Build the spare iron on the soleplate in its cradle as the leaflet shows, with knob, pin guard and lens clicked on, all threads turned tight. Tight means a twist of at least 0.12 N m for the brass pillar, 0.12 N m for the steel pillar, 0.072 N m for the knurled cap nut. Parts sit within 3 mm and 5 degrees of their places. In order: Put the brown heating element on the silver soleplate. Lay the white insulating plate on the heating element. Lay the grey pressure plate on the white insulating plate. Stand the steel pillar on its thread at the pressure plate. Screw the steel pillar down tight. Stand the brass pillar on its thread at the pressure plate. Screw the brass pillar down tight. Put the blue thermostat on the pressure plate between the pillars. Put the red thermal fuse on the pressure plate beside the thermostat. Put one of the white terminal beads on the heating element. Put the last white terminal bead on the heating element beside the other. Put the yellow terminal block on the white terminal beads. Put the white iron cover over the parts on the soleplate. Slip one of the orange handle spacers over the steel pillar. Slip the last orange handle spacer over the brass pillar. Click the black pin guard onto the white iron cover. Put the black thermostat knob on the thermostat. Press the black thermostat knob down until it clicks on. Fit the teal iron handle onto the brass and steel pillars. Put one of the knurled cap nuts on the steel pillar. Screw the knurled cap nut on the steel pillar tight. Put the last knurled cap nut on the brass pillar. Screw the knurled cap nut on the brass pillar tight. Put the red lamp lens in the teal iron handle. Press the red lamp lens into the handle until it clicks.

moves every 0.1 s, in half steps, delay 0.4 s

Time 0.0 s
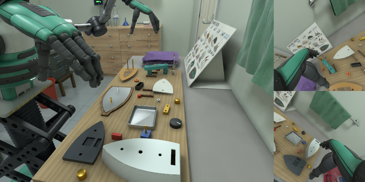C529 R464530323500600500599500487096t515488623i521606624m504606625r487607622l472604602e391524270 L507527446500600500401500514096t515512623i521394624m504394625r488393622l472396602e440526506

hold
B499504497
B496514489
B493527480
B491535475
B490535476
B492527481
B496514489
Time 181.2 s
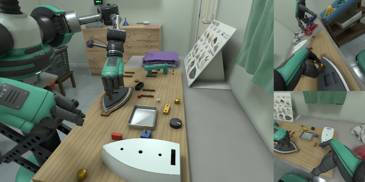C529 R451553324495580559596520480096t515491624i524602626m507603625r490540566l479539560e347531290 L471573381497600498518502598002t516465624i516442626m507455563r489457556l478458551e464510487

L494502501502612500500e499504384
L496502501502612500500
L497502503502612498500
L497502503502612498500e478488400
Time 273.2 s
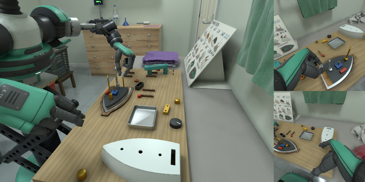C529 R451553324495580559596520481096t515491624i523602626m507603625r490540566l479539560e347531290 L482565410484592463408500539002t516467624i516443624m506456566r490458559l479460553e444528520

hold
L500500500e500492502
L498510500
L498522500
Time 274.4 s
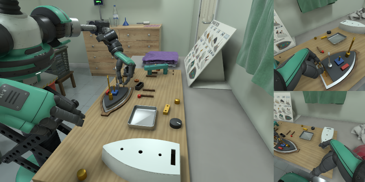C529 R451553324495580559596520481096t515491624i523602626m507603625r490540566l479539560e347531290 L482576410484592463408500539002t516467624i516443624m506456566r490458559l479460553e443531520

hold
hold
Lt500498500i500502500
L500496500t499500500i500501500
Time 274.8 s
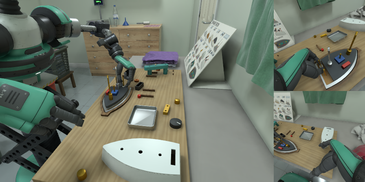C529 R451553324495580559596520481096t515491624i524602626m507603625r490540566l479539560e347531290 L482579410484592463408500539002t516467624i516443624m506456566r490458559l479460553e443532520

Lt500501500i500499500
L500496500t500502500i500498500
L498494500
L498490500i500499500
L500478500t500501500i499498500m500500502r500500502l500500502
L500464500i499497500r500500503l500502503
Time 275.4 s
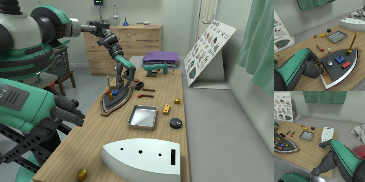C529 R451553324495580559596520481096t515491624i523602626m507603625r490540566l479539560e347531290 L482579410484592463408500539003t515467624i516442625m506456566r490458559l479460553e443532520

L500454500i499497501m500500502r500499503
L500452498i500497501m500500502r500500502l501501503
L500448498m500500502r500500502
L498448502i500499500m500500502
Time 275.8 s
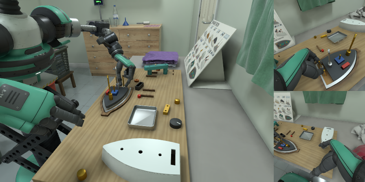C529 R451553324495580559596520481096t515491624i523602626m507603625r490540566l479539560e347531290 L481577410484592463408500539006t515469624i516441625m506456566r490458559l479460554e443531520

L502448518502504500500m500500502r500500502l500500502e490474512
L506454538503508497500m500500502
L512468565505512497500m500500502r500501501
L515482587506516499500m500500502r500501501
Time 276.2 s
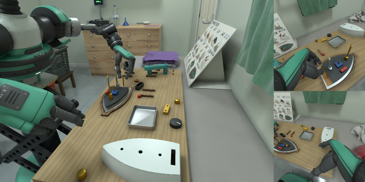C529 R451553324495580559596520481096t515491624i523602626m507603625r490540566l479539560e347531290 L482566410484592463408500539008t515469624i516437626m507456569r490458563l479461557e444528520

L517488597505518497500m500500502
L518490598505518497500m500500502r500501501
L518488600507518496500
L518488598507520494500
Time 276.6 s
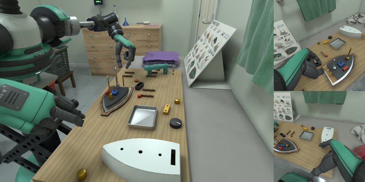C529 R451553324495580560596520481096t515491624i523602626m507603625r490540566l479539560e347531290 L483557418484593467410500543008t515470624i516436626m507456572r490458565l479461559e439524525

L517490597507520494500
L517490593507516496500
L514492579505514497500
L512492565503512497500
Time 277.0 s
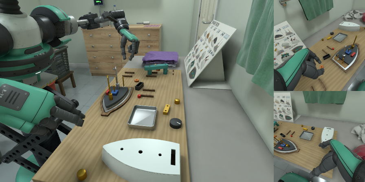C529 R451553324495580560596520481096t515491624i524602626m507603625r490540566l479539560e347531290 L487555439482595473416500555008t515470624i515436625m507457574r490460566l479461559e424520533

L509494549503508497500
L506496536502504500500
L502498520
L502500508502502500500
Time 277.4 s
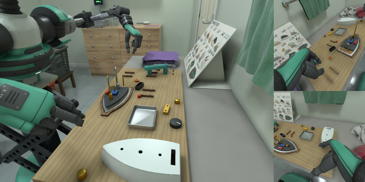C529 R451553324495580560596520481096t515491624i523602626m507603625r490540566l479539560e347531290 L490553459483596479424500564008t515470624i515436625m507456574r490460566l479461559e415518537

L500500500
L500500498500500500500
hold
hold
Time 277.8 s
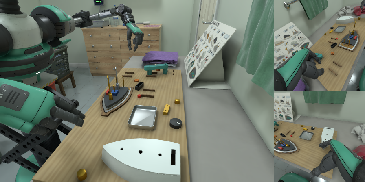C529 R451553324495580559596520481096t515491624i524602626m507603625r490540566l479539560e347531290 L492552467483597481426500567008t515470624i515436625m507456574r490460566l479461559e412517537

R500502500 L500502500
Re496484501 Le500490500
Re494468501 Le498478500
Re492458502 Le498466500
Re492458502 Le498466500
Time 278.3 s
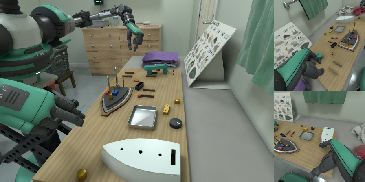C529 R451553324495580559596520481096t515491624i523602626m507603625r490540566l479539560e347531290 L492552467483597481426500568008t515470624i515436625m507456574r490460566l479461559e413517537

R500500500e494460501 L500502500e498466500
Re496466501 L500502500e498472500
Re496474501 L500498500e498480500
R500500500 Le500490500
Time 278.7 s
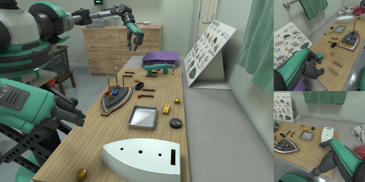C529 R451553324495580560596520481096t515491624i523602626m507603625r490540566l479539560e346525290 L492552467483597481427500568008t515470624i515436625m507456574r490460566l479461559e412513537

hold
L500500500
hold
hold
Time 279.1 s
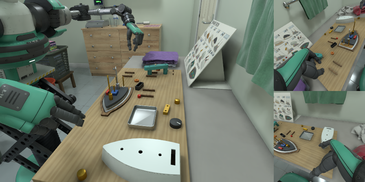C529 R451553324495580560596520481096t515491624i523602626m507603625r490540566l479539560e345518290 L492552467483597481427500568008t515470624i515436625m507456574r490460566l479461559e412507537

L502500500t500501500
L514506499500494500500t500503500i500497500
L531516499498486500500
R500500500 L547524498497478503500
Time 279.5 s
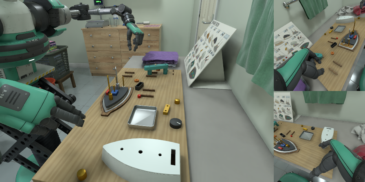C529 R451553324495580560596520481096t515491624i524602626m507603625r490540566l479539560e345517290 L492552467483597481426500568008t515470624i515436625m507456574r490460566l479461559e412507537

L561530497497470503500
L573538496497462503500
L581542496494454501500
L587544495494450501500
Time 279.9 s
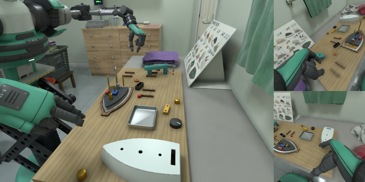C529 R451553324495580560596520481096t515491624i523602626m507603625r490540566l479539560e345517290 L496554467484596479422500563012t515472624i516434625m507456574r490460566l479461559e414507537

L587546495494448501500
L585546495494450499500
L581542496494452499500
L571536496496460499500
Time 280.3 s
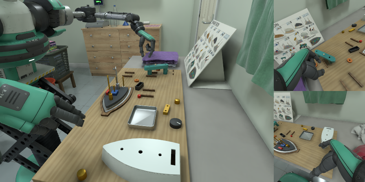C529 R451553324495580560596520481096t515491624i523602626m507603625r490540566l479539560e345517290 L513563465488595471407500537013t515473624i516434626m507456574r490460566l479461559e422510533

L561530497497468497500
L545524498497478497500
L530516497498484498500
L516506498
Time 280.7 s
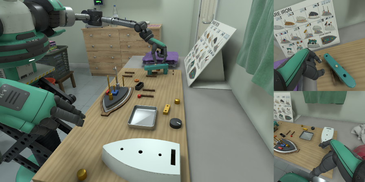C529 R451553324495580559596520481096t515491624i524602626m507603625r490540566l479539560e345517290 L531572464498593464400499503013t515473624i516434626m507456574r490460566l479461559e433515526

hold
hold
hold
L500514500
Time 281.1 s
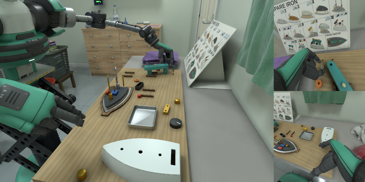C529 R451553324495580560596520481096t515491624i523602626m507603625r490540566l479539560e345517290 L540577463504593463401500488013t515473624i516434626m507456574r490460566l479461559e439518521

L500528500
L500532500
L500524500
L500512500
hold
